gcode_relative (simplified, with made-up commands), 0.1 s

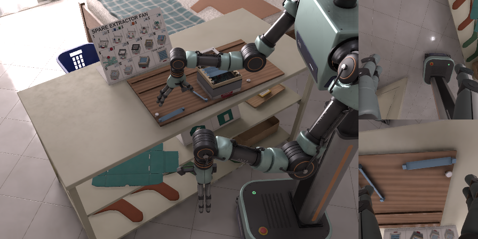R 577 -244 114, 6 -11 -99, 89 45 0, 126, tips 0 -87 139, 12 85 140, -12 86 139. L 512 319 192, 0 0 -100, 0 -100 0, 126, tips 0 75 145, 12 -74 147, -12 -74 147. Base. Camera 608 982 1214, -3 -70 -71, -100 6 -2

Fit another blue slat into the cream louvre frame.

T1 G91 G1 X6.2 Y5.0 Z-14.6 A-0.8 B-0.3 C-0.2 S126.1
